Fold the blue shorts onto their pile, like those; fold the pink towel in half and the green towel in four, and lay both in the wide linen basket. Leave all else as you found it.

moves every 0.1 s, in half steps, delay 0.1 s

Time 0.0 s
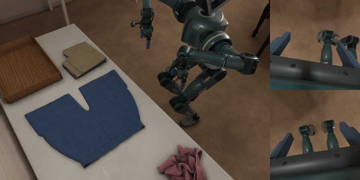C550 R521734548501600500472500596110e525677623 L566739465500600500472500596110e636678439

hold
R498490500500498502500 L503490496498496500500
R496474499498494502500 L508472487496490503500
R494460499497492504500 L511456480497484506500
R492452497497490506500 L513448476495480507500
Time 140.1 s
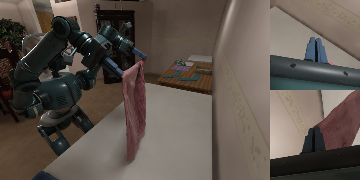C526 R486538354572568490438571533003e386545369 L510533410586550495494500400003e442542476

hold
hold
hold
hold
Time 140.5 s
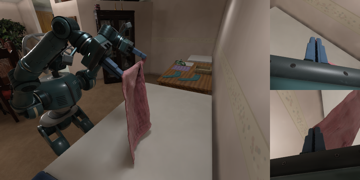C526 R486538354572568490438571533003e386545369 L510533410586550495494500400003e442542476

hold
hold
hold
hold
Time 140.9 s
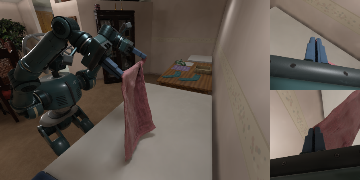C526 R486538354572568490438571533003e386545369 L510533410586550495494500400003e442542476

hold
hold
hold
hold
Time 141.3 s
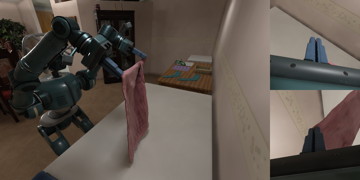C526 R486538354572568490438571533003e386545369 L510533410586550495494500400003e442542476

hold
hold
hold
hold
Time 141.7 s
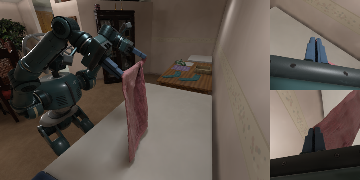C526 R486538354572568490438571533003e386545369 L510533410586550495494500400003e442542476

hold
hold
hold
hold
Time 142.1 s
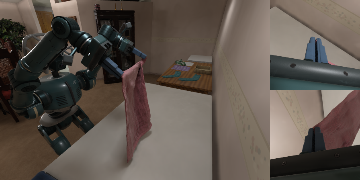C526 R486538354572568490438571533003e386545369 L510533410586550495494500400003e442542476

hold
B507500500
B520500501
B536501501
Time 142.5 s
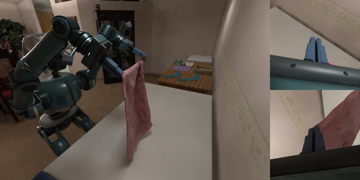C526 R487537354573568490438571533003e387545369 L511532410587550495494500400003e443542475

B549501502
B557501502
B560500502
B558500502
